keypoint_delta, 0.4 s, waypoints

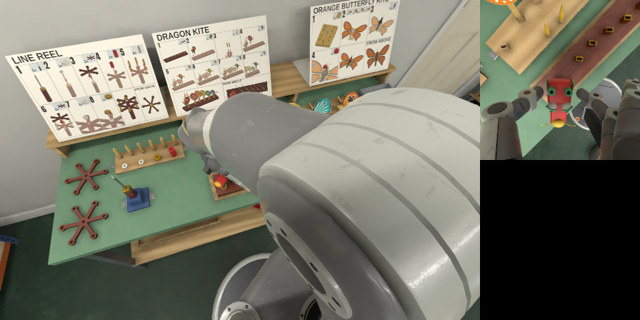R -41 644 356, 15 97 21, 85 -2 -52, 59, tips 0 -42 175, 30 113 167, 0 40 178, -30 117 164. Base. Head 40 59. Camera 783, 0 86 51, 100 0 0

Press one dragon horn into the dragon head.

R517483545513496494480497535t500512500i500511491m500486500r500508493 B500500500 E499500
